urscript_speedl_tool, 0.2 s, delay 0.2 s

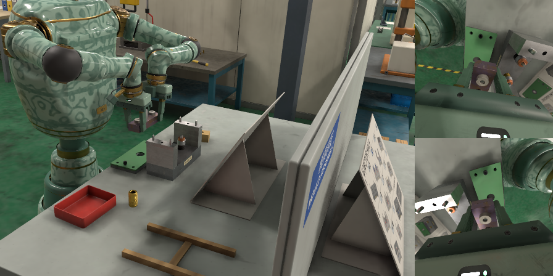R -210 539 1274, 6 99 12, -91 1 42, 44. L -165 540 1374, -6 99 -13, 91 0 -41, 44. Base. Camera 687, 2 41 91, 100 -5 0

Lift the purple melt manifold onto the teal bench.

speedl(in_tool([0.026, 0.020, 0.159, 0.00, 0.00, 0.00]), a=5) # right
rq_move(201) # right
speedl(in_tool([0.018, -0.018, 0.155, 0.00, 0.00, 0.00]), a=5) # left
rq_move(201) # left
set_base([0.000, 0.000, 0.00])
